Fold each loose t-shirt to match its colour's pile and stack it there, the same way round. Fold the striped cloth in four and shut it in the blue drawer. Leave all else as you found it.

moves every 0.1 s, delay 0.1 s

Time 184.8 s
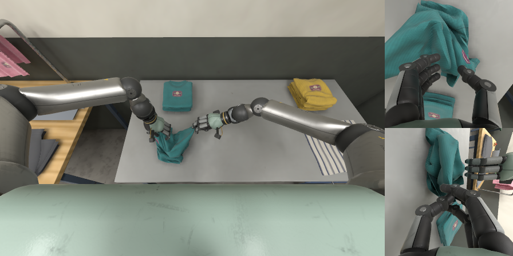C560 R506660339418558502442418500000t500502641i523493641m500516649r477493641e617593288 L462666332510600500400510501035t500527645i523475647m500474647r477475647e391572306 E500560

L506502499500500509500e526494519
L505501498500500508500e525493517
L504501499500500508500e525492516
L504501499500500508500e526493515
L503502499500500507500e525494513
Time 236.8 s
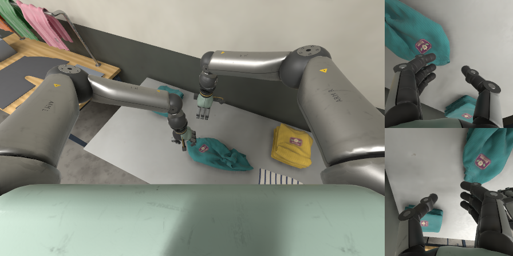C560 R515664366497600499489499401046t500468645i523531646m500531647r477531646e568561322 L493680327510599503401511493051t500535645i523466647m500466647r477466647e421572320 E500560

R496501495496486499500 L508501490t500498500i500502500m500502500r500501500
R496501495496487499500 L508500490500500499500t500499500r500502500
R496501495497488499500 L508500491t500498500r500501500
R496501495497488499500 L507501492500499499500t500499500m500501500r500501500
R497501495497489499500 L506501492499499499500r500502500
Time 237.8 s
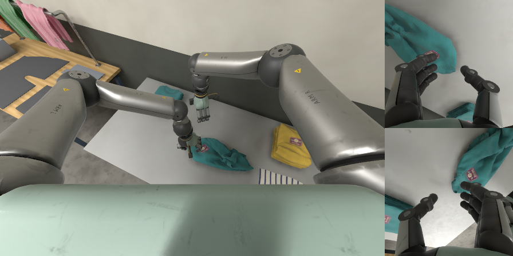C560 R511666362504599487532486406046t500468645i523531646m500531647r477531646e554560323 L500681319514599502401514490047t500533645i523468647m500469647r477468647e424575320 E500560

R501500499500500500500
hold
hold
R500499498
L500499498
R501499498
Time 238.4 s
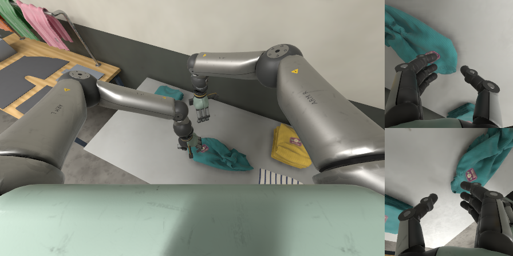C560 R511666362504599487532486406046t500468645i523531646m500531647r477531646e554560323 L500681319514599502401514490047t500533645i523468647m500469647r477468647e424575320 E500560

R502500498
hold
hold
hold
R500501499 L500502499
R500508499e496508500 L500509499e501508500
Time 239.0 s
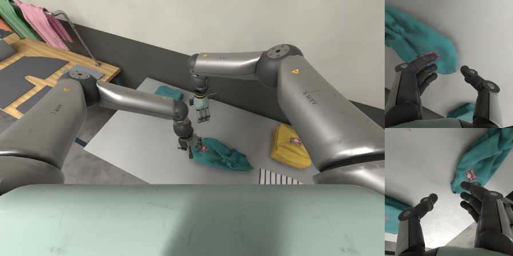C560 R512666362504599487532486406046t500468645i523531646m500531647r477531646e554561323 L500681319514599502401514490047t500533645i523468647m500469647r477468647e424575320 E500560

R501516498e497517500 L500517499e501516501
R501522498e497524500 L500521499e500522500
R500521499e497524500 L501521500e500522500
R500519498e497521500 L501519499e500520500
R501511498e498515500 L501512498e500513500
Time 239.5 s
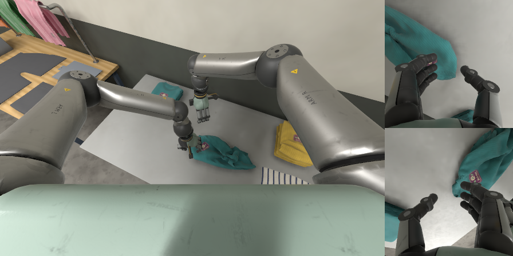C560 R512666362504599487532486406046t500468645i523531646m500531647r477531646e554560323 L500681319514599502401514490047t500533645i523469647m500469647r477468647e424575320 E500560

R501503499e496506500
Re495502500
L500499499
hold
hold
L502505499500498500500
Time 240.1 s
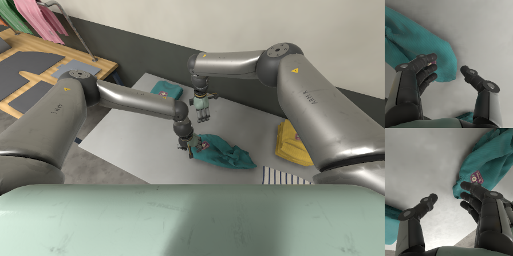C560 R512666362504599487532486406046t500468645i523531646m500531647r477531646e554560323 L500681319514599502401514490047t500533645i523469647m500469647r477468647e424575320 E500560

L504510499500495499500
L505514500500492499500
L504517500500491499500
L504520499500492499500
L503521500500493499500
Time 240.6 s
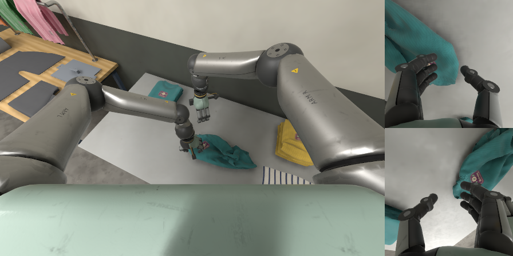C560 R512666362504599487532486406046t500468645i523531646m500531647r477531646e553560323 L502688320515599503404515478047t500533645i523469647m500469647r477468647e426582318 E500560

L502520500
L501517499
L501510499
L501503499
hold
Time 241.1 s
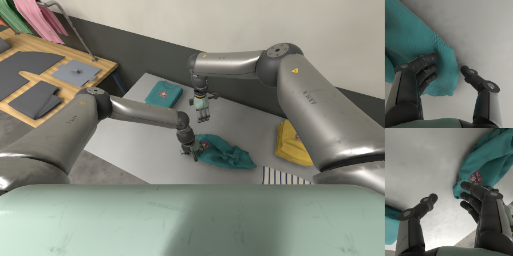C560 R512666362504599487532486406046t500468645i523531646m500531647r477531646e554560323 L503696320515599503405516474047t500533645i523469647m500469647r477468647e428587316 E500560

hold
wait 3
L500500499
L500501499
L500502499
L501502499
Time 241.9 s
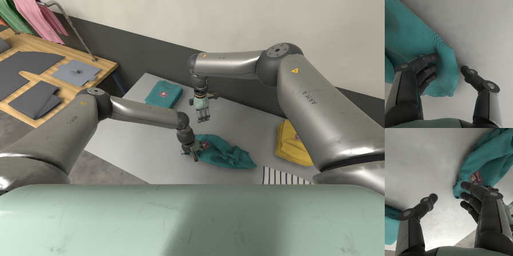C560 R512666362504599487532486406046t500468645i523531646m500531647r477531646e553560323 L503697320516599504405516474047t500533645i523469647m500469647r477468647e428587316 E500560

L501502499
L500502499
L500502499
Li500501500
L500502500
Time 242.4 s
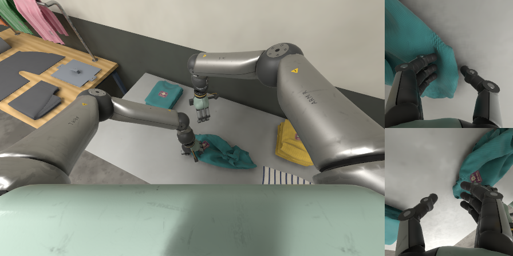C560 R512666362504599487532486406046t500468645i523531646m500531647r477531646e554560323 L503698320515599503405516474046t500533645i523469647m500469647r477468647e428588316 E500560

hold
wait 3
L501502499t500497500i500503500m500503500r500503500
L502502500i500502500r500502500
Lt500490498i500505499m500505499r500505499
L502501500t500482495i500510498m500509498r500509498
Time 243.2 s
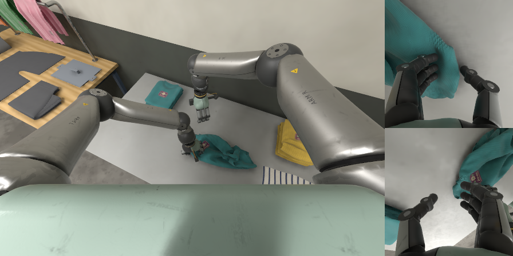C560 R512666362504599487532486406046t500468645i523531646m500531647r477531646e553560323 L504698320515599503405515474041t500530644i523471646m500471647r477471646e429588316 E500560

L502501500t500482495i500510498m500510498r500510498
L502500499t500480493i500513497m500513497r500512497
L502500499t500484495i500512498m500511498r500511498
L502501500i500510498m500509498r500509498
L502501500t500492498i500508499m500508499r500507499
